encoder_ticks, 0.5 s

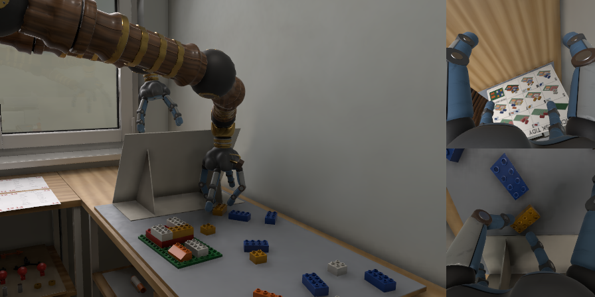R joints 2 76 -102 60 84 -73 -73, 750 107 52, 0 0 -100, -69 73 0, 39, tips 0 -29 179, 146 0 158, 0 29 179, -146 0 157. L joints -6 81 85 79 -70 -104 132, 725 556 253, 10 -23 -97, 92 38 0, 195, tips 0 110 179, 110 0 179, 0 -110 179, -110 0 179. Torso joints 364. Base. Camera 33 -1056 469, 52 84 -18, 85 -52 2
2068,2916,883,2726,3003,1223,1216,39,0,-29,179,146,0,158,0,29,179,-146,0,157,1984,2968,3011,2941,1254,865,3549,195,0,110,179,110,0,179,0,-110,179,-110,0,179,364,0,0,2048

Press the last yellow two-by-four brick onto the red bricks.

2058,2899,883,2703,2993,1235,1207,29,0,-24,179,146,0,158,0,24,179,-145,0,158,1984,2968,3011,2942,1254,865,3548,195,0,110,179,110,0,179,0,-110,179,-110,0,179,364,0,0,2048
